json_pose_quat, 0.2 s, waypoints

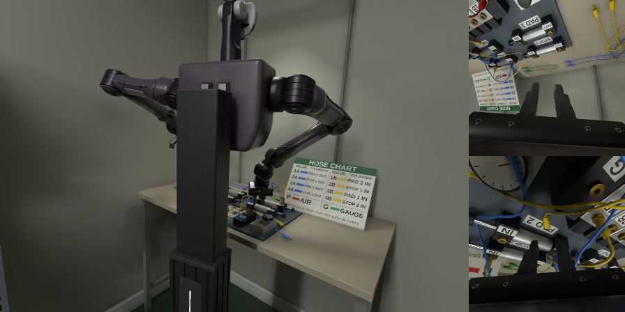R 357 -27 933, 47 22 -85, -43 90 0, 26. L 430 348 1128, 50 -49 -71, 71 71 1, 24. Base. Camera -698 -362 1339, 90 40 -16, 41 -91 4
{"right": {"position": [0.357, -0.027, 0.933], "rotation": [0.264, -0.215, 0.938, 0.058], "gripper": 0.026}, "left": {"position": [0.430, 0.348, 1.128], "rotation": [0.355, 0.356, 0.853, -0.142], "gripper": 0.024}, "base": [0.000, 0.000, 0.000]}

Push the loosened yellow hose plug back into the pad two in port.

{"right": {"position": [0.366, -0.023, 0.903], "rotation": [0.270, -0.215, 0.936, 0.062]}, "base": [0.000, 0.001, 0.001]}
